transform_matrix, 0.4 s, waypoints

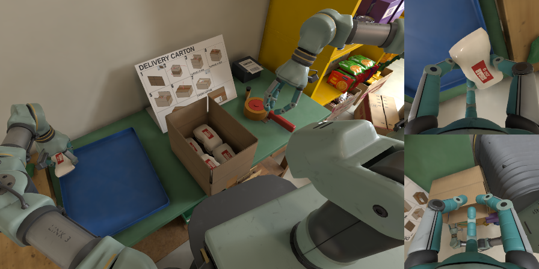R 391 -221 258, -9 41 -91, -82 49 30, 20, tips 0 -18 146, 16 9 147, -15 9 147. L 618 470 68, 8 4 -100, -19 98 2, 47, tips 0 43 147, 21 -15 146, -21 -15 146. Base. Camera 24 168 733, 58 -23 -78, -39 -92 -2
right matrix: -0.571 -0.816 -0.087 0.391 -0.766 0.492 0.414 -0.221 -0.295 0.303 -0.906 0.258; gripper: 0.020; thumb: 0.000 -0.018 0.146; index: 0.016 0.009 0.147; middle: -0.015 0.009 0.147
left matrix: -0.978 -0.193 0.082 0.618 -0.190 0.981 0.039 0.470 -0.088 0.023 -0.996 0.068; gripper: 0.047; thumb: 0.000 0.043 0.147; index: 0.021 -0.015 0.146; middle: -0.021 -0.015 0.146
base: 0.000 0.000 0.000

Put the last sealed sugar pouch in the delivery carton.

right matrix: -0.571 -0.816 -0.086 0.390 -0.765 0.492 0.414 -0.221 -0.296 0.303 -0.906 0.258; index: 0.015 0.009 0.147
left matrix: -0.977 -0.200 0.074 0.601 -0.195 0.978 0.067 0.397 -0.086 0.051 -0.995 0.146; gripper: 0.031; thumb: 0.000 0.037 0.146; index: 0.019 -0.011 0.146; middle: -0.019 -0.012 0.145
